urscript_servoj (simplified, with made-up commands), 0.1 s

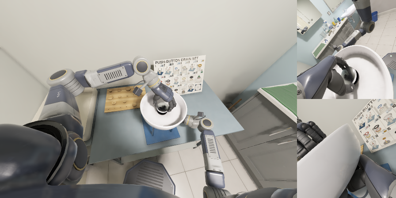R joints 58 10 -63 86 92 -73 -2, 404 6 138, -42 90 -14, 91 42 0, 14, tips 15 27 125, 15 66 125, 7 45 62, -10 43 56, -22 42 51. L joints 35 84 -82 99 107 -69 -38, 403 13 232, 0 0 -100, 14 99 0, 52, tips 17 -15 124, 23 -84 126, 6 -81 125, -10 -40 62, -21 -40 56. Torso joints 626. Base. Head 13 52. Camera 107 17 660, 60 14 -79, 23 -97 0
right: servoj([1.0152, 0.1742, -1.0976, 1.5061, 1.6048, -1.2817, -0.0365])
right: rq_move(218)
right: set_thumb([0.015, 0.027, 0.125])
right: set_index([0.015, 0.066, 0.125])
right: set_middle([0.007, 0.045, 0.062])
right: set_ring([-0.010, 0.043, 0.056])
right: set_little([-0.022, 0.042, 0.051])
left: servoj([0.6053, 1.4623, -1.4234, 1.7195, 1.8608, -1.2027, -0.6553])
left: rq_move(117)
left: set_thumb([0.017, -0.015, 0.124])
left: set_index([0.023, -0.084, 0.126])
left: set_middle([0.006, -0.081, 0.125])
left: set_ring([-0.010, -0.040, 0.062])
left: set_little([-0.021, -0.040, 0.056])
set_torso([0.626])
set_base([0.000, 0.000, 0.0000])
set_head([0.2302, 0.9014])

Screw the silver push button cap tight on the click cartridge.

right: servoj([1.0153, 0.1726, -1.0984, 1.5072, 1.6036, -1.2821, -0.0368])
right: rq_move(254)
right: set_thumb([0.018, 0.061, 0.112])
right: set_index([0.021, 0.034, 0.111])
right: set_middle([0.007, 0.046, 0.062])
right: set_little([-0.022, 0.042, 0.052])
left: servoj([0.5075, 1.4495, -1.3919, 1.5656, 1.9855, -1.3884, -1.0016])
left: rq_move(158)
left: set_thumb([0.014, -0.024, 0.123])
left: set_index([0.024, -0.078, 0.125])
left: set_middle([0.006, -0.076, 0.124])
left: set_ring([-0.010, -0.040, 0.059])
left: set_little([-0.021, -0.040, 0.054])
set_base([0.000, 0.000, 0.0002])
